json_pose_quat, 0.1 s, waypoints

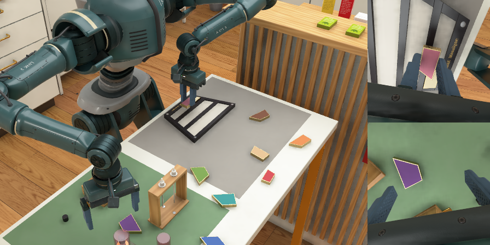R 362 -470 61, 0 -1 -100, -44 -90 1, 110. L 232 53 57, 1 0 -100, -100 5 -1, 26. Base. Camera 917 -964 911, -45 65 -61, 82 57 0
{"right": {"position": [0.362, -0.470, 0.061], "rotation": [0.004, 0.975, -0.224, 0.000], "gripper": 0.110}, "left": {"position": [0.232, 0.053, 0.057], "rotation": [0.001, -0.688, 0.726, -0.003], "gripper": 0.026}, "base": [0.000, 0.000, 0.000]}

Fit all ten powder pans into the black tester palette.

{"right": {"position": [0.362, -0.471, 0.061]}, "left": {"position": [0.217, 0.061, 0.049], "rotation": [0.001, -0.690, 0.724, -0.003], "gripper": 0.018}}
